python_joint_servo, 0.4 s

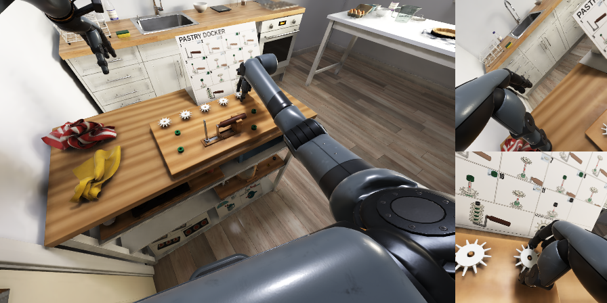R joints 54 27 -12 49 35 -62 21, 790 -307 46, 2 24 -97, 98 -18 -2, 22, tips 17 18 123, 26 70 124, 6 43 72, -13 40 64. L joints 94 46 -68 43 -99 69 -162, 770 174 280, 0 0 -100, -100 0 0, 96, tips 17 13 122, 29 -106 123, 6 -107 125, -18 -107 121. Torso joints 655. Camera 122 -23 523, 58 -19 -79, -31 -95 0
right.servo_j([0.935, 0.473, -0.204, 0.856, 0.606, -1.085, 0.359])
right.gripper.move(0.022)
right.move_thumb(0.017, 0.018, 0.123)
right.move_index(0.026, 0.070, 0.124)
right.move_middle(0.006, 0.043, 0.072)
right.move_ring(-0.013, 0.040, 0.064)
left.servo_j([1.642, 0.802, -1.194, 0.745, -1.727, 1.199, -2.831])
left.gripper.move(0.096)
left.move_thumb(0.017, 0.013, 0.122)
left.move_index(0.029, -0.106, 0.123)
left.move_middle(0.006, -0.107, 0.125)
left.move_ring(-0.018, -0.107, 0.121)
torso.move(0.655)

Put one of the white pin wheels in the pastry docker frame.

right.servo_j([0.916, 0.489, -0.186, 0.963, 0.604, -1.162, 0.372])
right.gripper.move(0.007)
right.move_thumb(0.018, 0.022, 0.123)
right.move_index(0.026, 0.066, 0.125)
right.move_middle(0.006, 0.044, 0.068)
right.move_ring(-0.013, 0.040, 0.060)
left.servo_j([1.642, 0.804, -1.194, 0.750, -1.727, 1.199, -2.828])
